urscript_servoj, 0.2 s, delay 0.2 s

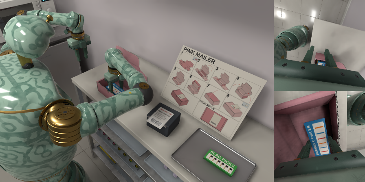R joints 91 9 -83 89 120 -116 29, 471 19 46, -1 1 -100, -100 1 1, 56. L joints 127 56 -102 120 145 -112 9, 416 243 173, -1 0 -100, 100 -1 -1, 36. Torso joints 280. Base. Camera -44 -702 775, 52 56 -65, 73 -68 0
servoj([1.5896, 0.1501, -1.4564, 1.5566, 2.1003, -2.0281, 0.5074]) # right
rq_move(124) # right
servoj([2.2166, 0.9832, -1.7832, 2.0935, 2.5377, -1.9606, 0.1526]) # left
rq_move(172) # left
set_torso([0.280])
set_base([0.000, 0.000, 0.0000])

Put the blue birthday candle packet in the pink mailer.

servoj([1.5636, 0.1499, -1.4606, 1.5496, 2.0673, -2.0134, 0.4913]) # right
rq_move(90) # right
set_base([0.000, 0.000, 0.0002])
